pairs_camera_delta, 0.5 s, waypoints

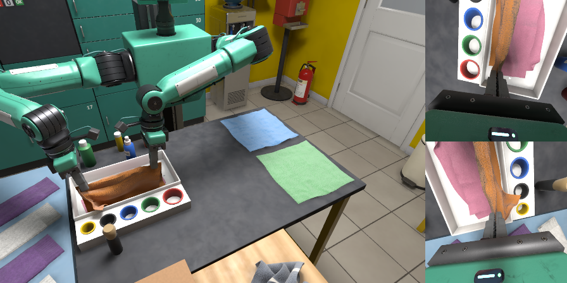R -366 125 742, 19 82 53, 45 41 -79, 3. L -184 69 815, -6 90 44, -45 -41 79, 2. Base. Camera 667, 1 -79 -61

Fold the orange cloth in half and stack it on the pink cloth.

R: position x=-7 y=+2 z=+19 rotation rx=-2.4 ry=+0.7 rz=-0.5 grip=-3 | L: position x=-7 y=+2 z=+20 rotation rx=-2.1 ry=+0.8 rz=-1.1 grip=-2 | base forward=+0 left=+0 turn_left=+0.0
